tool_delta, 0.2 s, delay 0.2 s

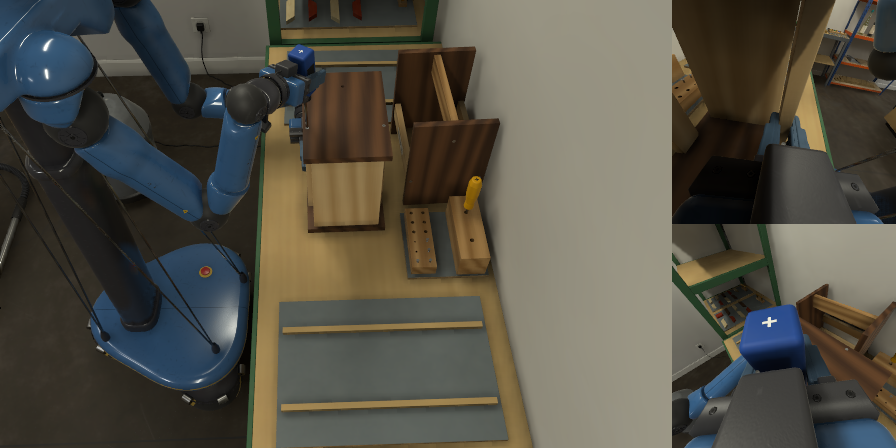R -55 851 1030, 50 33 80, 85 -1 -52, 46. L -65 1140 1027, 5 29 -96, -100 1 -5, 15. Base. Camera 1278, 0 80 59, 100 0 0

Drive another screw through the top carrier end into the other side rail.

R518507496498498501490 L499499501501500500521 B500500500
